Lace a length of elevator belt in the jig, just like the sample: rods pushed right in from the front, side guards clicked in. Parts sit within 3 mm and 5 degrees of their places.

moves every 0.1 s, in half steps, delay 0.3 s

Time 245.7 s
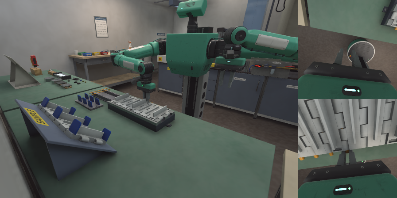C522 R497594466500600500426500567011e444536542 L590553417499600500425500566026e682515422

R500498502
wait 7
R500498502500500500515
hold
hold
hold
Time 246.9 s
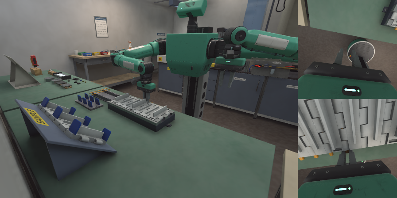C522 R497594466500600501426499567011e444536542 L590553417499600500425500566026e682515422

R500496504
R504482508498502500500
R506464512
R499444532500500500500
R485436556
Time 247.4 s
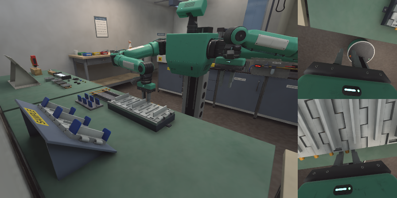C522 R497594466500600501426499567026e444535542 L590553417499600500425500566026e682515422

R455452573
R424480581
R408498582
R406502580
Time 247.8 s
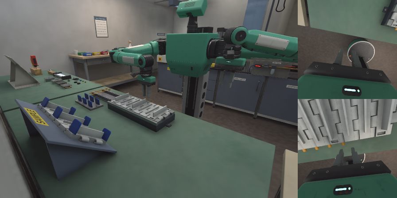C522 R495582474500600500426500567026e439529551 L590553417499600500425500566026e682515422

R406504580
R408504580
R408504580
R406502580
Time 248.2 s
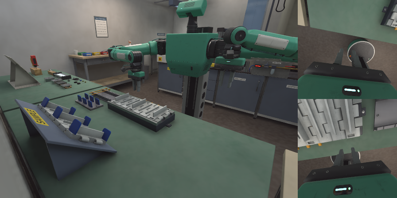C522 R476581491500600500426500567026e432528577 L590553417499600500425500566026e682515422

R406502580
R408504580e512482600
R411504578
R411504578
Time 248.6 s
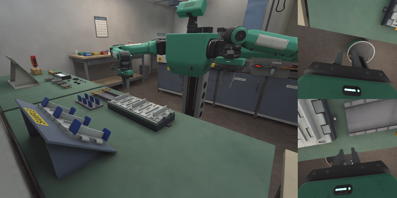C522 R458582507500600500426500567026e432527596 L590553417499600500425500566026e682515422

R411508578
R415514572
R439518553
R465522531
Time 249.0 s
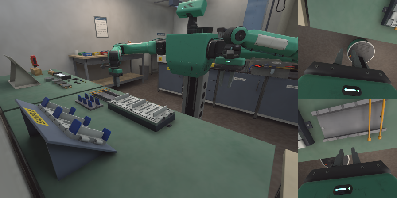C522 R438583524500600500426500567026e436524617 L590553417499600500425500566026e682516422

R486518514
R498510504
hold
R502500500
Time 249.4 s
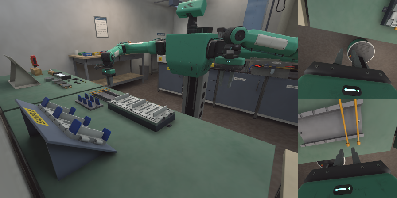C522 R424588536500600500426500567026e440524627 L590553417500600500425500566026e682516421

hold
hold
hold
hold
hold
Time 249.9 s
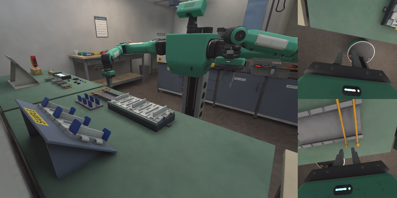C522 R424589536500600500426500567026e440524627 L590553417500600500425500566026e682516421

R504498500
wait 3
R502514502498500500500
R502530500
R500538500
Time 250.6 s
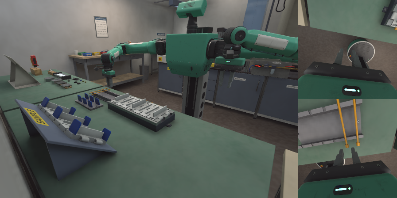C522 R424589536500600500426500567026e440524627 L590553417500600500425500566026e682516421

R500534500
R502520502
hold
R500500502
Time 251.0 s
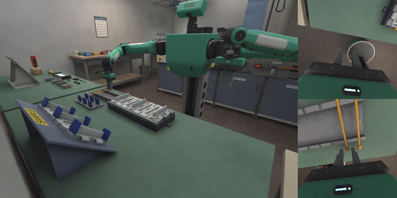C522 R424597536500600500426500567026e440526627 L590553417500600500425500566026e682516421

R500500500500502502474
hold
R502498502500500500500
hold
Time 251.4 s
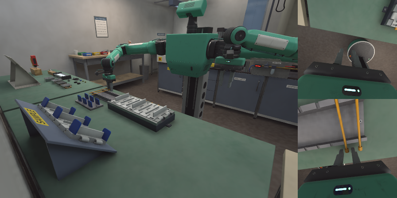C522 R424598536499600500427500568026e440527627 L590553417500600500425500566026e682516421

hold
hold
R502480500
R510464502
R546466507e504486512
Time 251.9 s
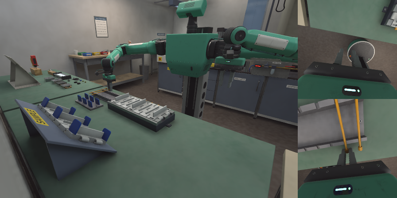C522 R424598536500600500426500568011e440526627 L590553417500600500425500566026e682516421

R586474512e506486516
R608486516
R616494516
R618498516
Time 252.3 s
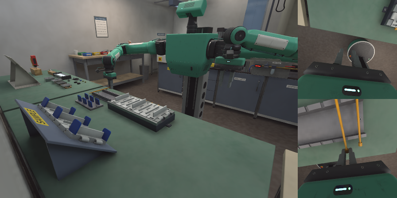C522 R431592537499600500427500568011e441524629 L590553417500600500425500566026e682515421

R618500514500498498500
R616500500
R614502484
R611504466
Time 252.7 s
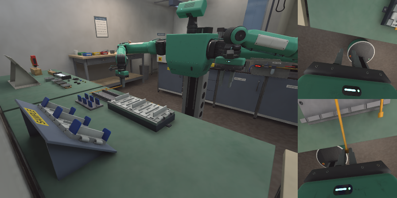C522 R455591540499600500426499568011e441525631 L590553417500600500425500566026e682516421

R603504452e466528385
R597504440
R593502432
R587504426
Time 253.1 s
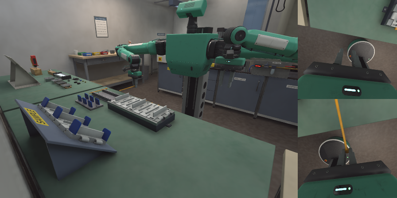C522 R479592534499600500426500567011e435530612 L590553417500600500425500566026e682515421

R585504422
R581504426
R577504429
R555502445e524512408
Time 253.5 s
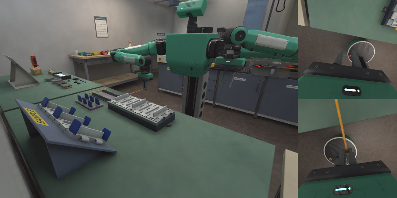C522 R499593518499600500426499567011e434538579 L590553417500600500425500566026e682515421

R533500465
R514500484
hold
hold
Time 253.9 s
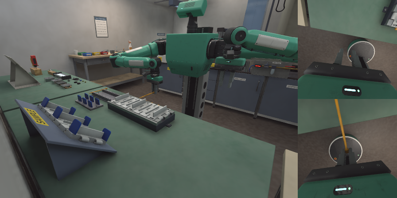C522 R513594504499600500426499567011e439542557 L590553416499600500425500566026e682515421

hold
hold
hold
hold
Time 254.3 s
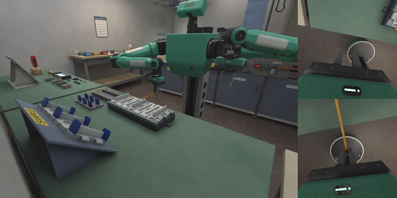C522 R514594503499600500426500567011e439542557 L590553417499600500425500566026e682515421

R498498504
R496498504
hold
hold
hold
